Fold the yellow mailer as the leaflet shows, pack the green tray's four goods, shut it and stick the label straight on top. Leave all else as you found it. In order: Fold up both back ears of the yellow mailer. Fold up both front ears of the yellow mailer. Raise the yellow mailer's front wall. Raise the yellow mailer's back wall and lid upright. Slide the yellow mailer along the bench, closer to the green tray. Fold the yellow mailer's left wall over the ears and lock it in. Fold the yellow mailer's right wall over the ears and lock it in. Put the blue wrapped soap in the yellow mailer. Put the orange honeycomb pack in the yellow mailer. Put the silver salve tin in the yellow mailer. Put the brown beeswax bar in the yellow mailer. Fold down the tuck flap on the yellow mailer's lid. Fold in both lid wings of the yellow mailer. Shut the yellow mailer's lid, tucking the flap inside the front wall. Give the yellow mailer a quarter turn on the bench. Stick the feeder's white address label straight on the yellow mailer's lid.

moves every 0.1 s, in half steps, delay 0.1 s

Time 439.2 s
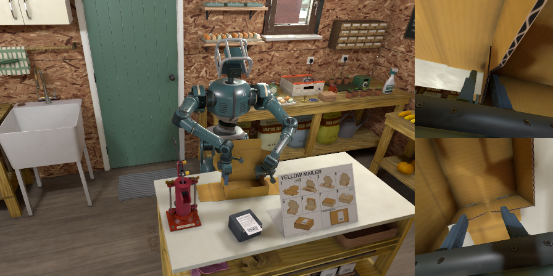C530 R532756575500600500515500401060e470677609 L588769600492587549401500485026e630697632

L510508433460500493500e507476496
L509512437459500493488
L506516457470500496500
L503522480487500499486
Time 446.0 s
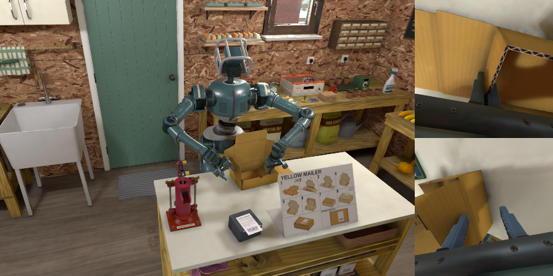C530 R543754587556577530428564472057e454690615 L605772615492598518407499464003e660690652

R560496529512490507500e557490475
R556512528506490521506e569486474 Le494504493
R542530523501492531500
R527544513493494535495 L504524501501500498500
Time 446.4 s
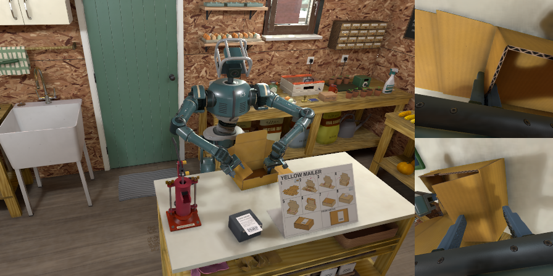C530 R554754593548579539425559471067e466689610 L605772615492598518407499464003e660690652

R510552507492496538500
R501554504493496540490
R497558503494496543500
R497560505494496545490
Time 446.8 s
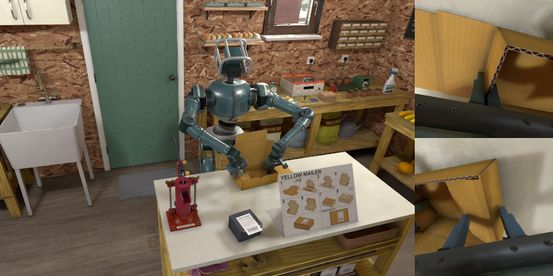C530 R556762594523591535412535467054e480686607 L605772615492598518407499464003e660689652

R492552502492498544500
R492548502492498538490
R484534496493500527460
R482522495496500514462
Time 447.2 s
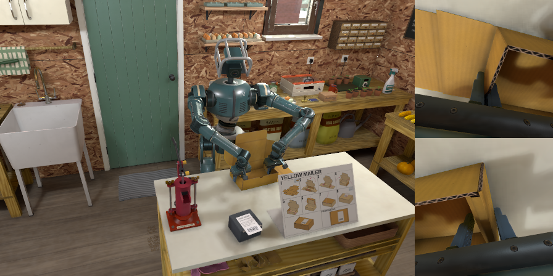C530 R553769594493595530407505464034e495685607 L605772615492598518407499464003e660689652

R482518495500500506500
R482518495500500506500
hold
hold
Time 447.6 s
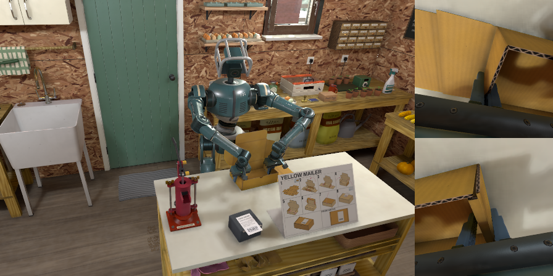C530 R553769594492595529407503464026e496684607 L605772615492598518407499464003e660689652

R484518496
R484518496500500508490
R485520500508500512490
R486524508518500518490
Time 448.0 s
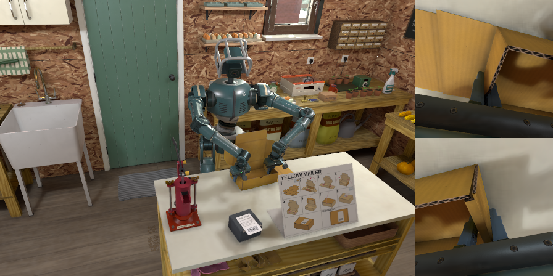C530 R552769594493595530407504464022e496685607 L605772615492598518407499464003e660689652

R485526515524500520500
R485528521529500521500
R486530523523500516500
hold
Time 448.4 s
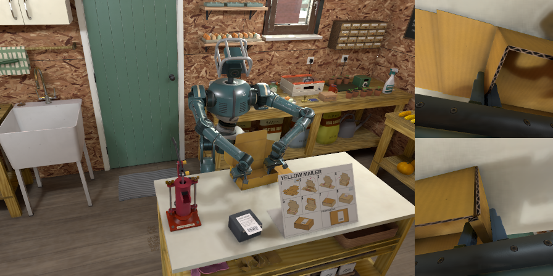C530 R552769594487589543407503465021e502689608 L605772615492598518407499464003e660689652

R487530520509498510500
hold
hold
R485530513497498505510 L504526501
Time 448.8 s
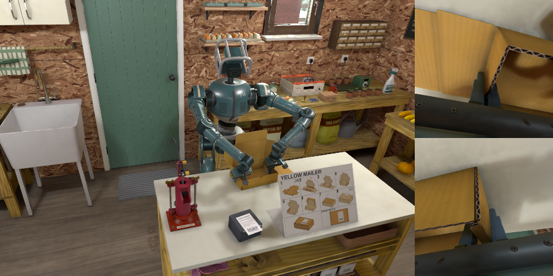C530 R552769594486589544406503465020e504690609 L605772615492598518407499464003e660689652

R483526507485498500505 L504530501502500499500
R482524501479498498500 L504532501
R487508491478500496475 L504534501
R491506490485500498500
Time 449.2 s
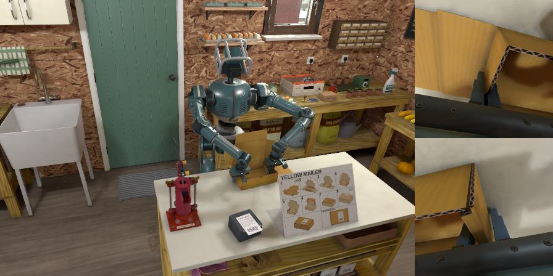C530 R551771595489594533407502464023e498687608 L605772615492598518407499464003e660689652

hold
R493506490499500502500
R495506491
hold
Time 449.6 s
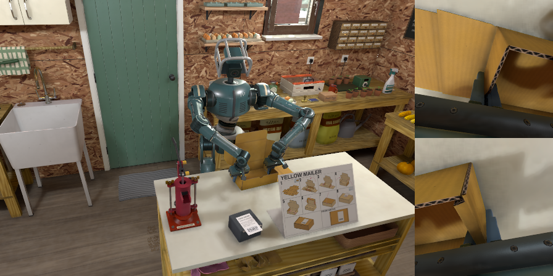C530 R550771595489595529407500464009e496685607 L605772615492598518407499464003e660689652

R493506490
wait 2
R493510496511500503508
R494514502521500508500
R495518510531500512500
R496520509530500510500
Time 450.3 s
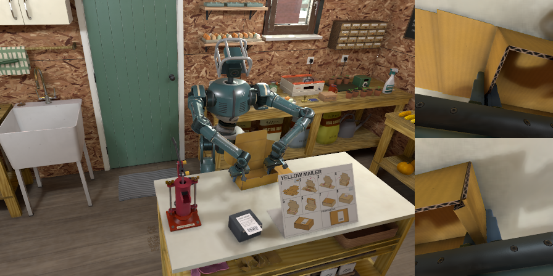C530 R550771596487593534407500464010e498687607 L605772615492598518407499464003e660689652

R496520509523500508500
hold
R499522504
hold
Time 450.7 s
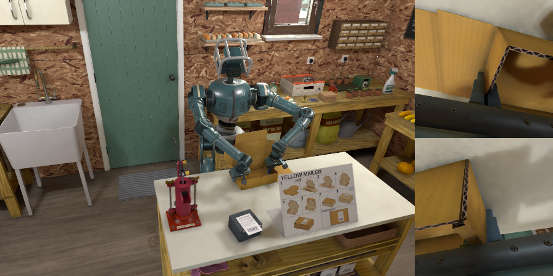C530 R549771596484589543407500464010e502690608 L605772615492598518407499464003e660689652

hold
R499518504511500503490 L500518500
R499512504 L496504501502500499521
R499508504 L496496501
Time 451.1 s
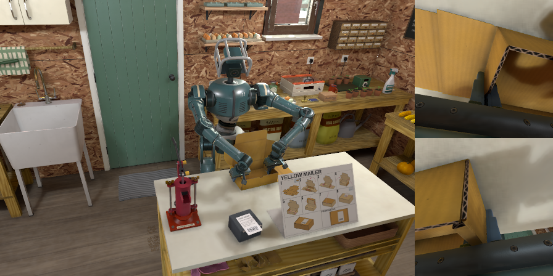C530 R549771597484589543407500464009e502690608 L605772615492598518407499464003e660689652

R499504504 L498484501499500498500
R497508505 L503456497490498495500
R497512505 L503430497481500491500
R497514505 L503416497474500491500
